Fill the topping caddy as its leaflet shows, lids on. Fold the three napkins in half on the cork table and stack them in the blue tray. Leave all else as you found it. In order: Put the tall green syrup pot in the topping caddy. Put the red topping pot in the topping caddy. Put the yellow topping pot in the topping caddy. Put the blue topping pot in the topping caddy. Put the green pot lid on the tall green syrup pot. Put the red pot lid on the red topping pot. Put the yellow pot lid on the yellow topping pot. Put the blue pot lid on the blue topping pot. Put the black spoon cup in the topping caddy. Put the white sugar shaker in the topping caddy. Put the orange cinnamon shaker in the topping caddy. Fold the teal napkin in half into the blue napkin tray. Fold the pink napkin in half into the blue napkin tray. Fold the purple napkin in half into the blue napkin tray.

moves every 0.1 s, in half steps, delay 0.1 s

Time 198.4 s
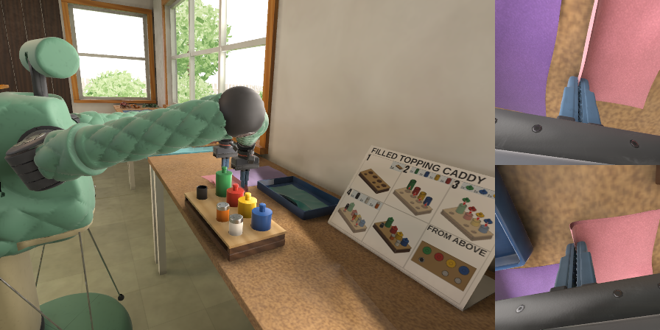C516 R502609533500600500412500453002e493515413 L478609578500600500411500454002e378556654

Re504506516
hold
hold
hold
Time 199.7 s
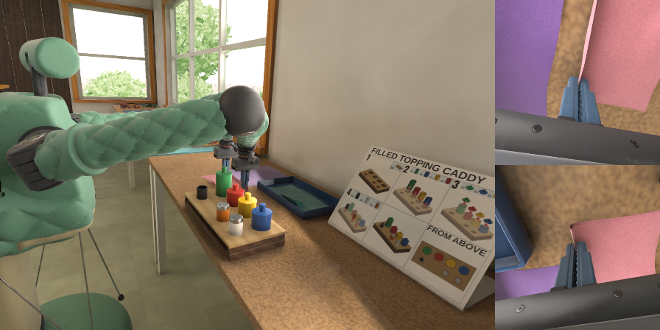C516 R502608533500600500412500453002e492514413 L479608578500600500411500454002e378555654

R499464499e501500510 L499464499e507484496
R499456499e497492506 L499456499
R499452499 L499452499
R499446499 L499446499
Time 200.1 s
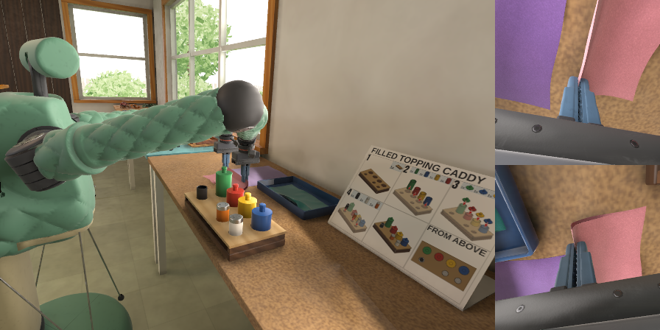C516 R502599533500600500412500453002e491510411 L479599577500600500411500454002e379551654

R497448497 L497448497
R499446499 L497448497
R499446499 L499444499
R496448498e495484507 L499444499e507476493
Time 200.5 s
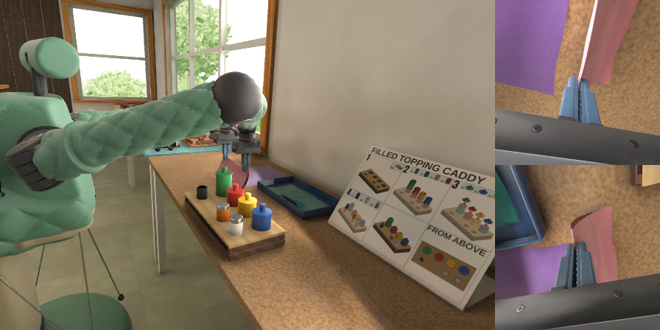C516 R502588533500600500412500453002e489506410 L479588577500600500411500454002e379546653

R499446499e494482508 L499446499
R500444497e495486507 L499446496
R503446497e497490506 L502448496
R512448495e497492506 L512448495
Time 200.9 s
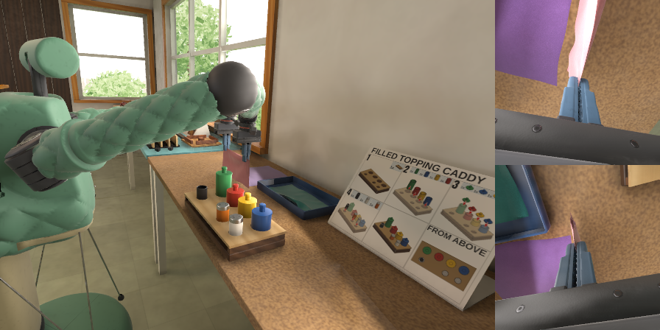C516 R502576533500600500412500453002e487501408 L479576577500600500411500454002e380539652

R520454492e497494503 L520454492
R534462487503500494500 L534462487503500494500
R547470484505500490500 L547470484505500490500
R556482478505500487500 L556482478506500489500
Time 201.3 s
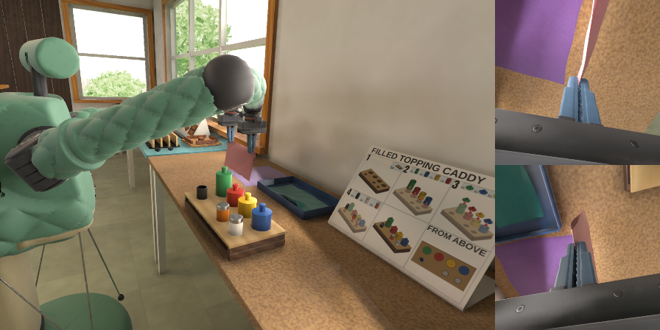C516 R510568530503600502412504453002e485499405 L487568574503600502411504454002e386535648

R562490478505502487500 L563492477506500489500
R566496477505500490500 L567496479505500487500
R567498479505500490500 L567496479505500487500e545496461
R567496479506500489500e506516495 L567496479506500489500
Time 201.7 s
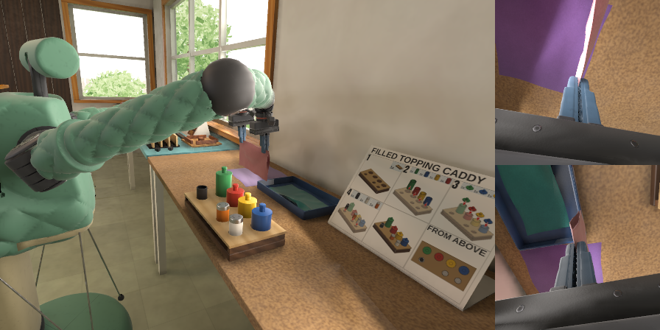C516 R525568525511599505412512454002e485501400 L502568569511599506412512454002e395533640

R565494479505500487500e504512496 L566494477506502489500
R566492477505502487500e507516499 L566496477505502487500
R567496479506500489500e509520498 L567496479505500487500
R566496480506500489500 L566496480505500487500
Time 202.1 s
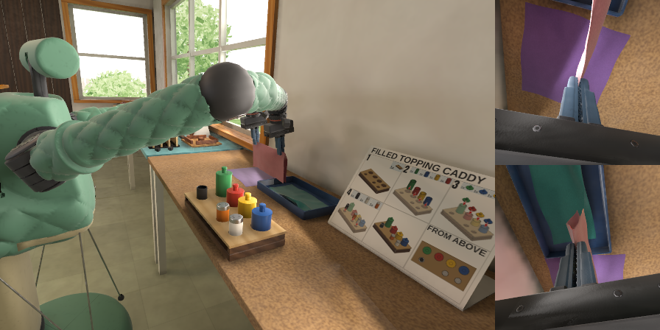C516 R541567520519598510413521455002e485503397 L518567564518598510413521455002e405531631

R566496480503500489500 L566496480505500487500
R567496479503500489500 L566496480505500487500
R565496479506500489500 L566494480506500489500
R565494479506500489500 L567494479506500489500
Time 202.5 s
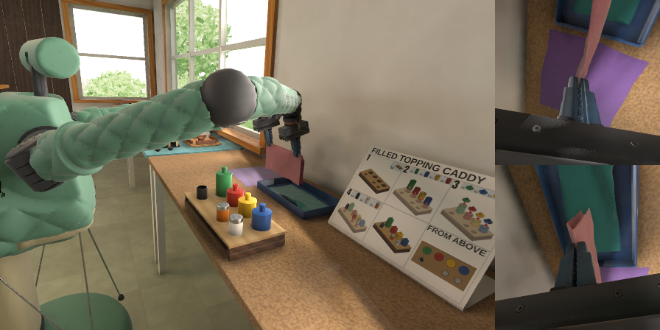C516 R556567516526596513415529456002e486507394 L533567560526596514415529456002e414531621

R565494479506502489500 L566494477505500487500
R564494481505502487500e511520512 L565496479505502487500
R566496480505500487500e509516513 L566496480506502489500
R562496481505500490500 L562496484506500489500
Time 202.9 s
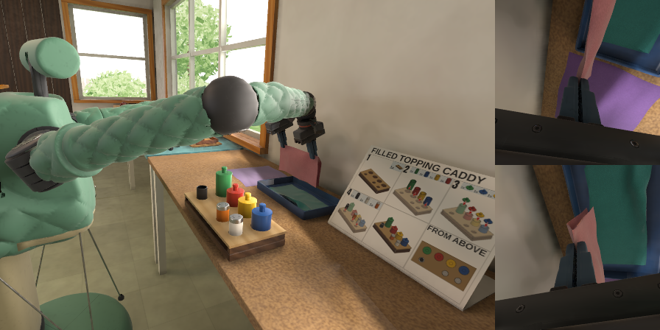C516 R573567511535592517418539458002e486509393 L551567555534592518417538459002e422531609

R556498484505500490500 L556498487503500489500e535506443
R547500489503500492500 L549500488502500490500
R541500492503500492500 L541500492503500492500
R536502494502500493500 L537504496505500493500
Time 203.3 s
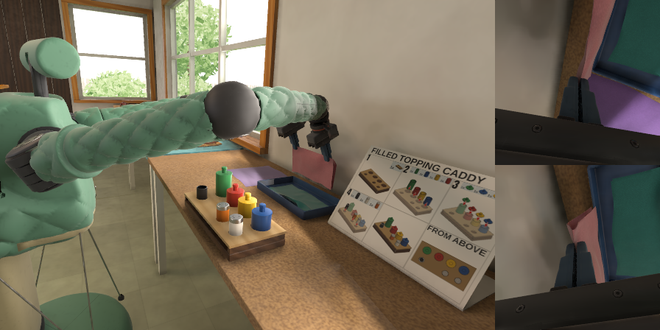C516 R583568508539590519420544459002e488512394 L560568552538590520420543459002e427531601

R534504496503500494500 L534504496503500494500
R534506499503500494500 L533506497502500493500
R534506499503500494500 L533506497502500493500
R530506500503500494500 L531506498503500494500
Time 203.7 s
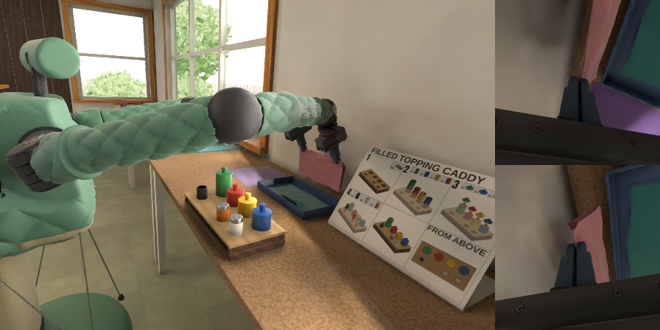C516 R592570508542588521422547459002e489515396 L569570552542588521421547460002e430533594

R527506500502500496500 L527506500
R520502501502500496500 L518504499502500496500
R511500500 L511502500
R503498500 L504498502
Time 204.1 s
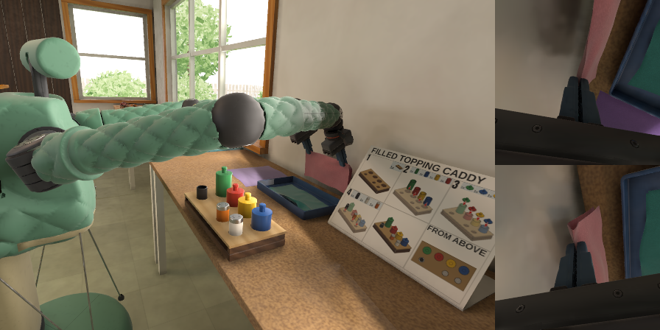C516 R597572508544587522423549460002e490517397 L574572551544587523422549461002e433534589

hold
hold
hold
hold
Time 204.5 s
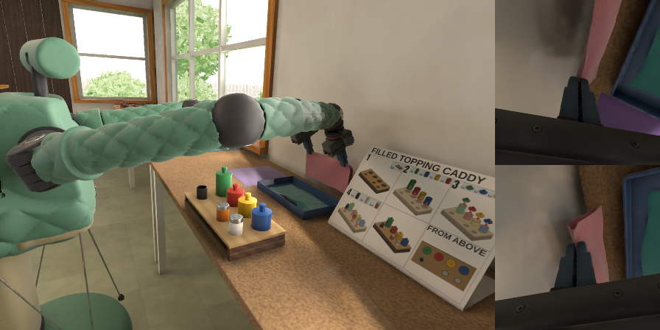C516 R597572508544587522423550460002e490517398 L574572552544587523423550461002e433534589

hold
L494496500
R497494503
hold
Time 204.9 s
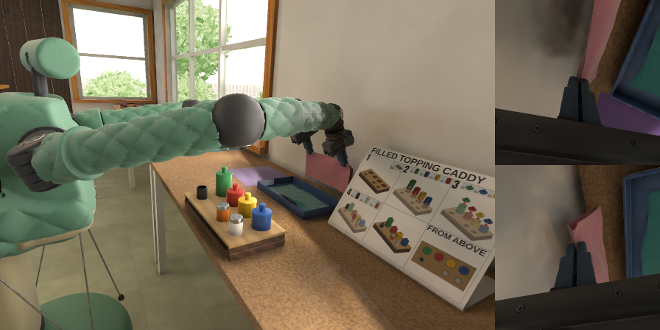C516 R597572508544587522423550460002e490517398 L574572551544587523423550461002e433534589

hold
hold
hold
hold
hold
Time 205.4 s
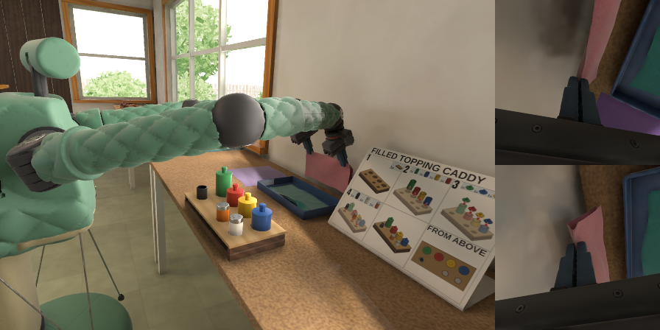C516 R597572508544587522423550460002e490517398 L574572551544587523423550461002e433534589

R496504501 L496504501
R494512500 L494512500
R496520498 L494520500
R496524498e508516514 L494524500e506522486
R490524498 L492526500
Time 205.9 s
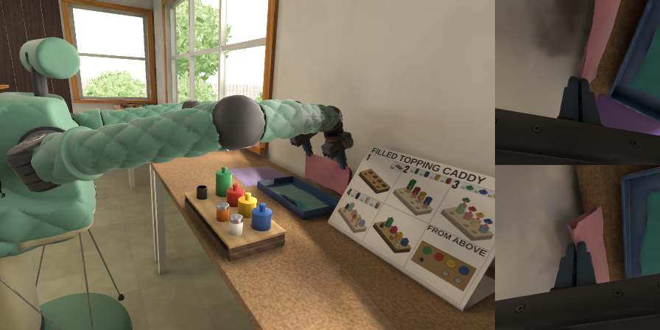C516 R597576507544587522423549460002e491518397 L574576551544587523423550461002e433536590

R485520495 L486522497
R476516492 L476516492
R469508487 L471508489
R467500484 L467502487
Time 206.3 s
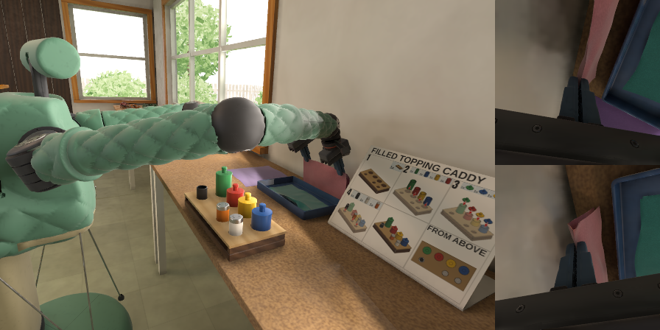C516 R593581506544587522423550460002e490519393 L570581550544587523423550461002e431538594

R465500483 L464500484
R465502486500500500500 L465500486
R468502486 L468502486e499504501
R468502486 L468504486e499504501
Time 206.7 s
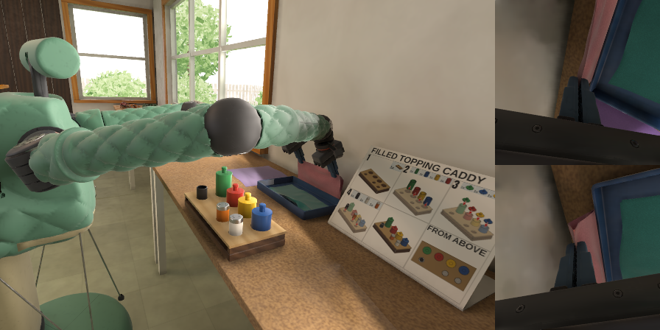C516 R586582502545587523423550460002e487519386 L563582546544587523423550461002e429537599

R469502485 L468502486e500512503
R469504485 L468506489500500500500
R469506487 L469506487
R468510486 L469510487
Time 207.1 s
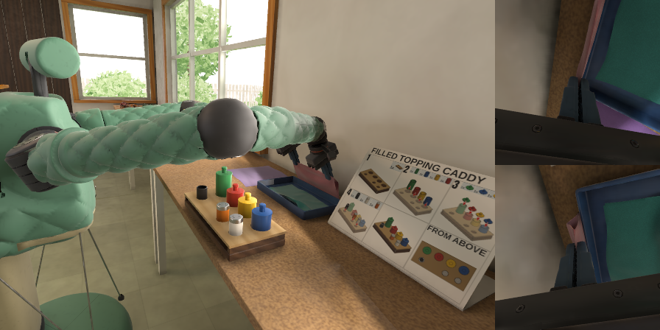C516 R580583499545587523423550460002e485519380 L557583543545587523423550461002e427537603

R469508487 L472508488
R472508488e499508493 L471510489
R472510488e498508491 L471512489
R474512489500500497500e499510493 L474512489501500499500
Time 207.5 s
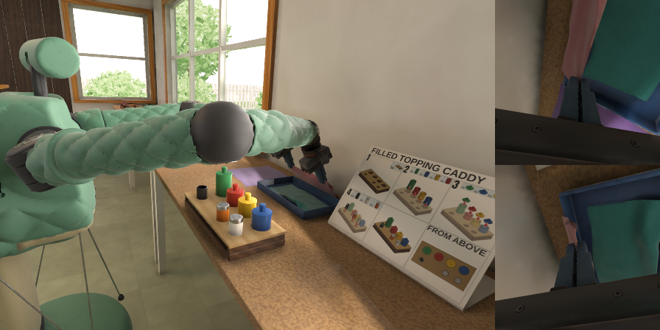C516 R574586496545587523423550460002e483520375 L551586540545587523423550461002e425539606

R474514489 L475512490
R474514489501500499500 L475514490500500497500
R476516489501500499500 L475516490500500497500
R478518491500500497500 L476516492e503510497
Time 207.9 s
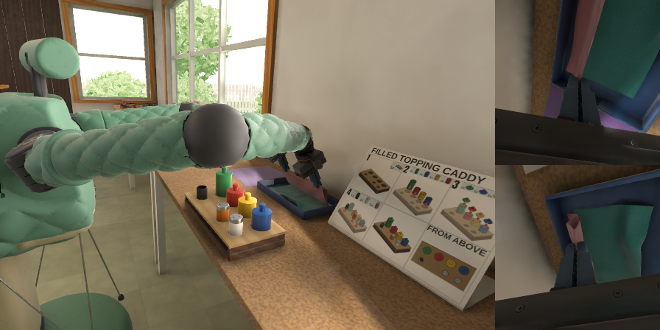C516 R569590493546586523424552461002e482521370 L546590538546586523424552461002e424540608

R478516491 L478516491501500499500
R478514491501500499500 L479516492502500496500
R481514491501500499500 L480516494
R483516494500500497500 L483514494
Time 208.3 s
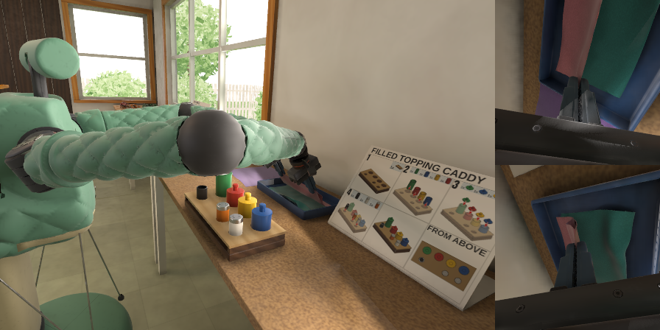C516 R564594491547585524425553461002e480524367 L542595536548585524425553462002e423541610

R485516492502500496500 L483516494501500499500
R485516492 L485516495
R485516492 L483516494500500497500
R485516495500500497500e505506506 L485516495502500496500
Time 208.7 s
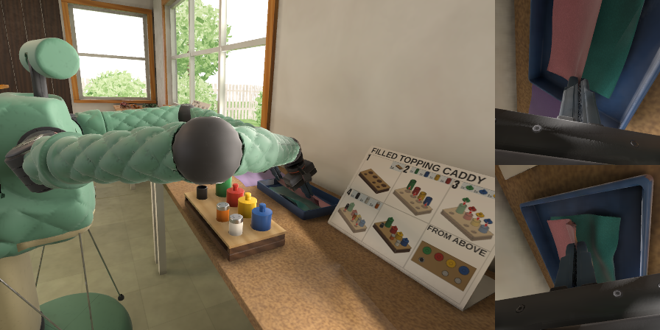C516 R561599489549584525426555462002e479526364 L539599534549584525425554462002e423543611

R485516495 L486516497
R486514494500500497500 L485516495501500499500
R485516492501500499500 L485518495501500499500
R486514494503500497500 L486514497500500497500
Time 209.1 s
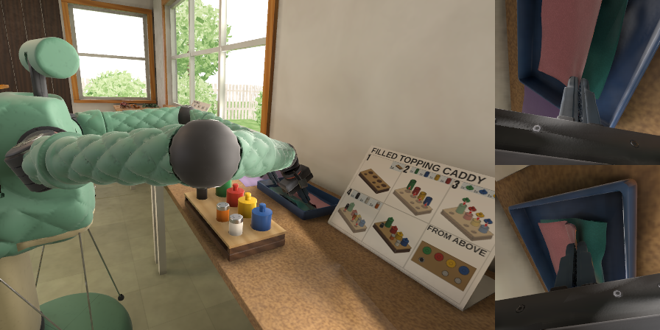C516 R559603488550583525427556462002e478527362 L536603533550583525426556463002e423545611

R489510497 L489508497500500497500
L492502500
R497498500 L496498501
hold
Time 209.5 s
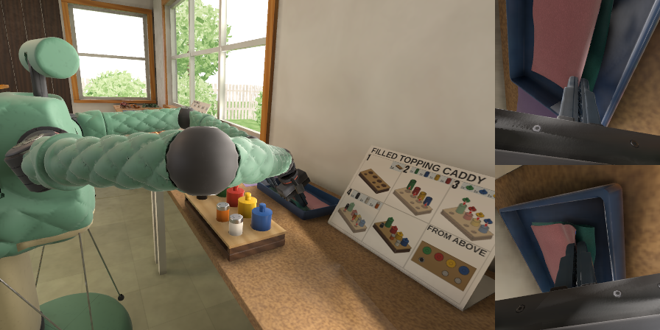C516 R557605487551582526427557462002e478529361 L534605532551582526427557463002e422546612

hold
R497494500499500499515 L499496499500500500515
R497492500
L497494500
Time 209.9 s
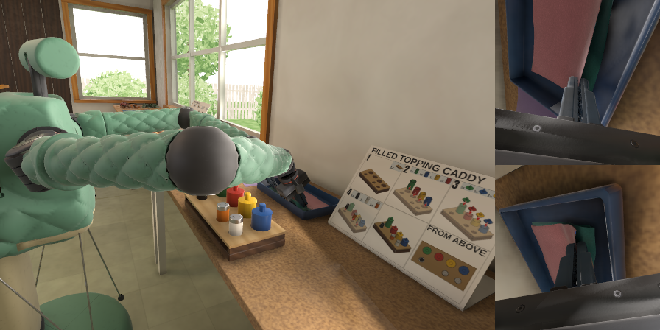C516 R557605487551582526427557462017e478529361 L534605532551582525427557463004e422546612

hold
hold
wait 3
R493488498 L493490498
R489480497 L490482495
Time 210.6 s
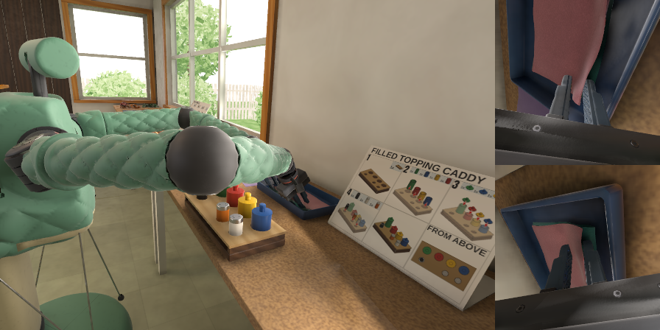C516 R557604487551582526427557462017e478528360 L534605531551582525427557463017e422546612

R487476495 L489478497
R487478495 L487476495
R489478497 L487478495
R490476498 L489478497
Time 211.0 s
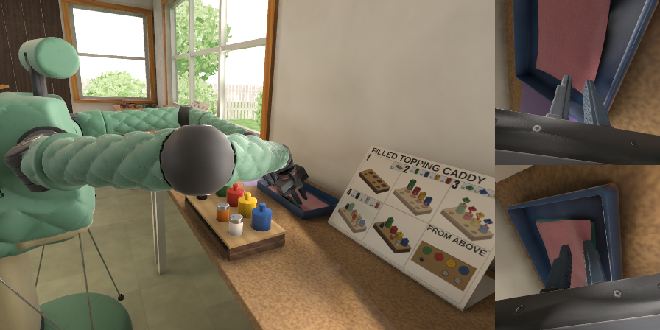C516 R555600486551582526427557462017e476528358 L532600530551582526427557463017e422544612

R487470498497500506500e504486510 L487472498498500504500e502488493
R483464499495500510500e505478517 L485464498495500510500
R482456501494500514500 L482456501494500514500
R482452501491500517500 L480452502491500517500
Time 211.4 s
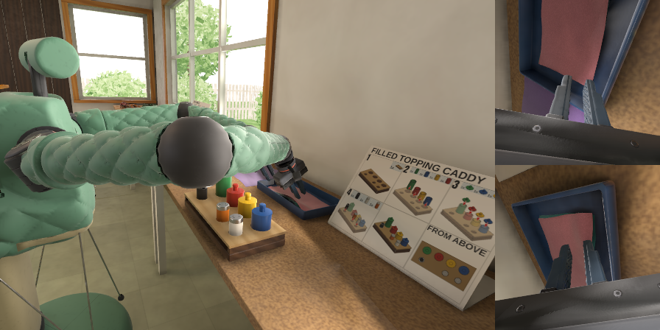C516 R552593485545586523424551460017e475523359 L529593530546586523423551462017e421539613

R482452501491500517500 L482452501491500517500
R482454501492500515500 L483456499492500515500
R484464501492502512500 L486464499495500513500
R490472501495502510500 L489472500495500510500
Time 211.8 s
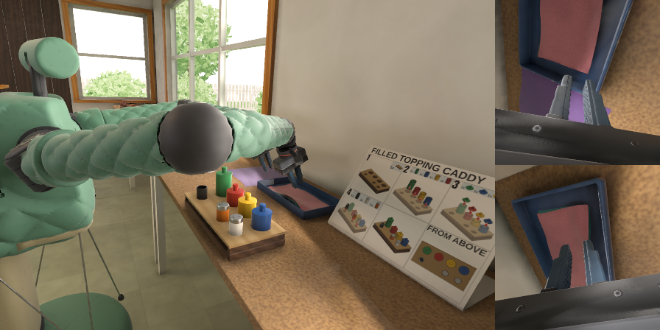C516 R548584485535592517418539458017e476519361 L526584530535592518418539459017e420536613

R493484501 L493486501
R496492501
L497496500
hold
R496496501500500500533 L497496503500500500533
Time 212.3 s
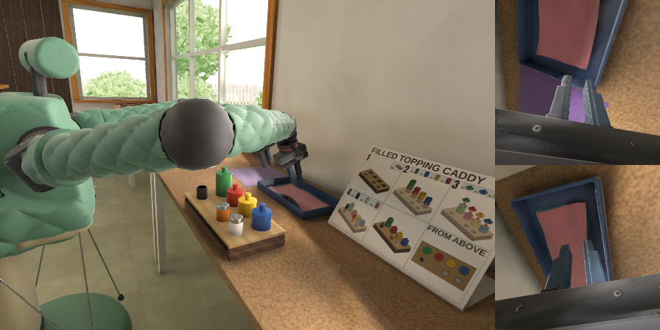C516 R548583485534593517417538458017e476518362 L525583530534593517417538459017e420536613

R495496510499500501500 L494496511
R493498522497500503500 L492498521500500503500
R490500536496500504500e522488545 L491498538497500506500
R487500548497500506500e525484556 L489498551495500507500
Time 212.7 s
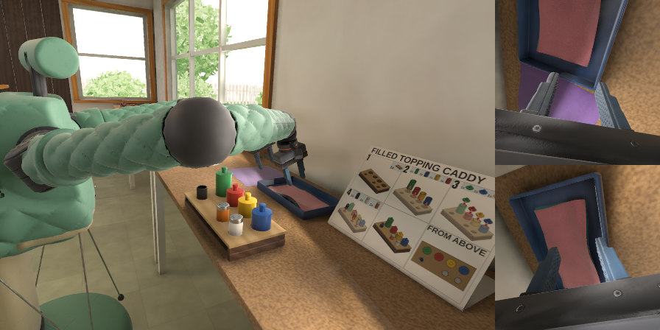C516 R547583489532593516417536457050e478516367 L524583533532593516416536459050e418537616

R485498563497500508500e531486569 L486500565495500507500e479510530
R481500574495502510500e535488582 L483502573495500510500
R480500578495502510500e536490589 L481500577495502510500
R480502578495502510500e533494589 L481500580495502510500
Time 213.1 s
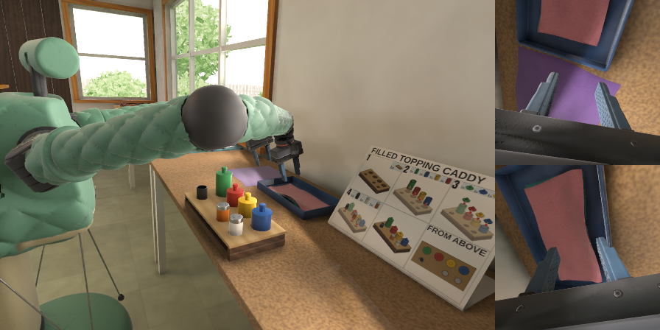C516 R543584505525596512414528457050e484512382 L521584550525596512414528458050e411538625

R478500577495500510500e530492592 L481500580495500510500
R478502580495500510500 L483500581495500513500
R480500581495502510500 L483500581495502513500
R480502581495502510500 L481500583495502510500
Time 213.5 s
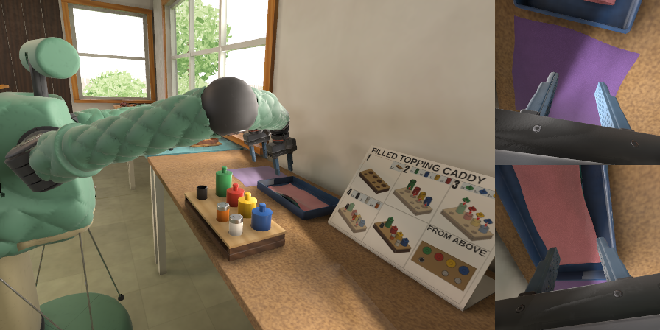C516 R540585520518598508412520457050e488509400 L518584565518598509412520457050e403540634

R478500580495500510500 L481500580495500510500
R478500577495500510500e517508598 L481500580495500510500e482512522
R480500578497502511500e516508603 L483500581495502513500e479510519
R480502581495502513500 L482500581494502511500e481510518
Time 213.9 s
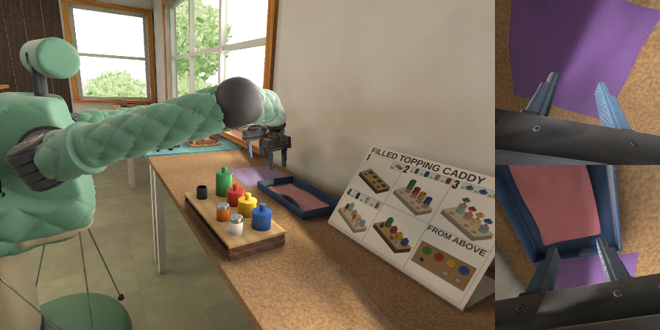C516 R536586538510599504410511457050e491509419 L514585583510599505410511458050e396541641

R480504578495500510500 L483504579495500510500e482516516
R480510573495500510500 L483510573497500511500e488518511
R485518557497502508500 L486518559497500508500
R490528542497502506500 L491526541497500506500
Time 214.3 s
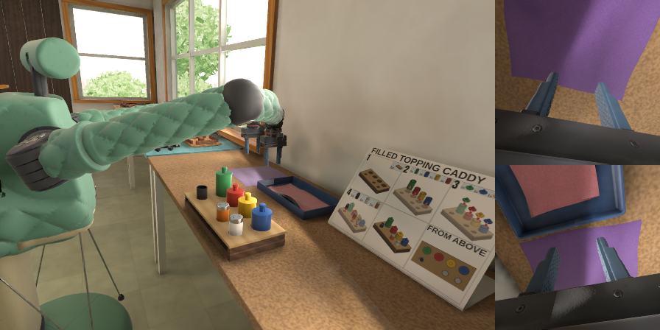C516 R532588555502600500409502458050e492511436 L511587600502600501409502458050e391543645

R495534527 L495534530
R498538515 L496538517
R498540507 L498542507
R498544504 L500544503
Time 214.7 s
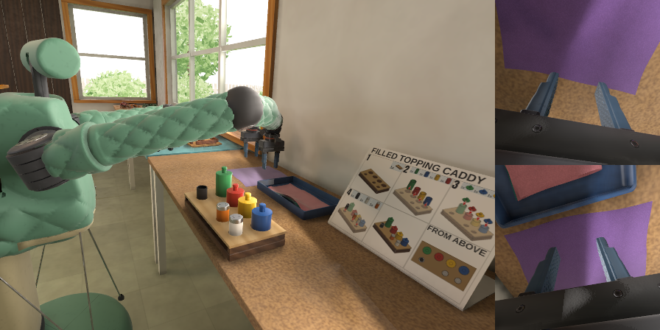C516 R531596561500600499409500458050e493516442 L510596606500600500409500458050e389549647

R500544503 L501542501
R500540500 L500540503e512522492
R500532500 L499532501
R500520500 L499518499
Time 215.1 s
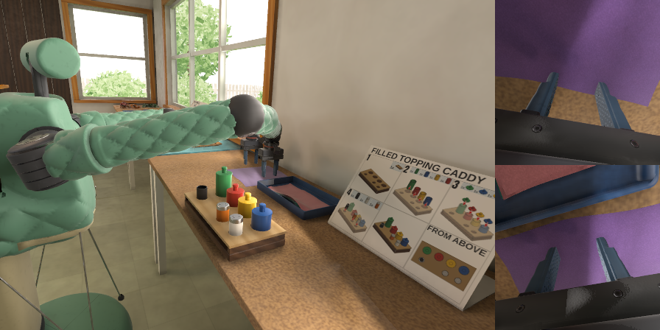C516 R531606562500600499409500458050e495521443 L510606608500600500409500458050e389552647

R499508499 L499508499
L499500499
hold
R499498499
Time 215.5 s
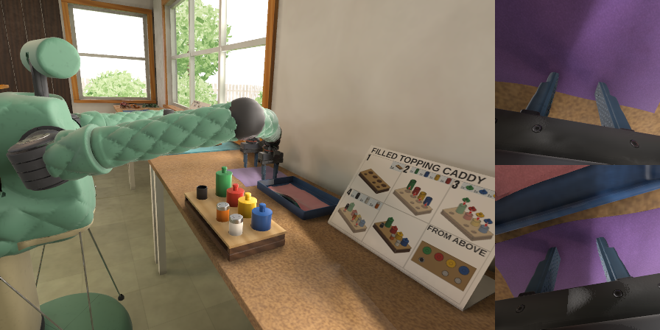C516 R531609562500600499409500458050e495522444 L510608607500600500409500458050e389553647

hold
hold
L500496497
R500498497 L502496496
hold
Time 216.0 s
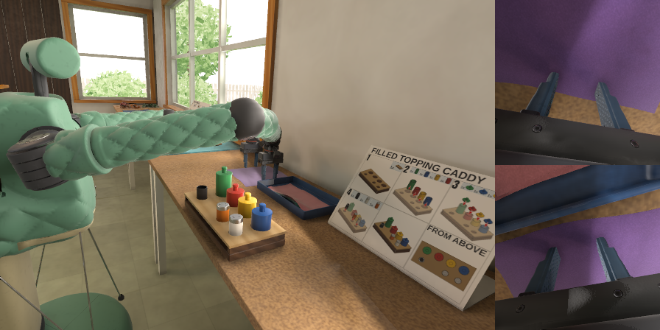C516 R531609562500600499409500458050e495522444 L510608607500600500409500458050e390553647

hold
hold
R497500497 L497502497
R497504497 L496506498
R499506499 L496508498
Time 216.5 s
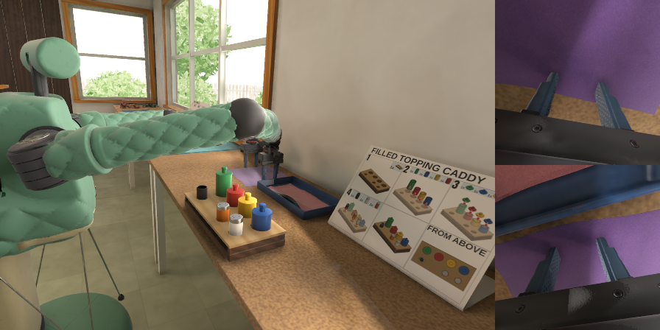C516 R531610561500600499409500458050e495522443 L510609607500600500409500458050e389554647

R499506499 L497508497
R497506497 L497508497
R496504498e501512518 L496506498
R497502500 L497502500
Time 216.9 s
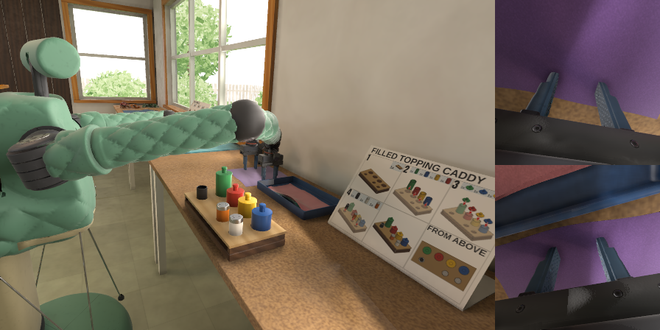C516 R531611561500600499409500458050e495522444 L510611607500600500409500458050e389555647

L499502499
L499502499
hold
R499502499500500500495 L499502499500500500495
hold
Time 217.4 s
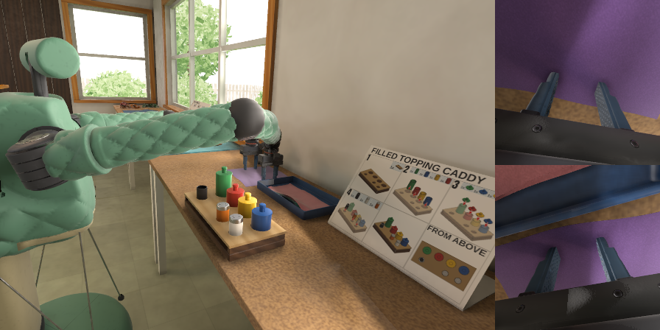C516 R531611561500600499409500458050e495522444 L510611607500600500409500458050e389555647

hold
hold
R497502500500500500495 L499502499500502500496
hold
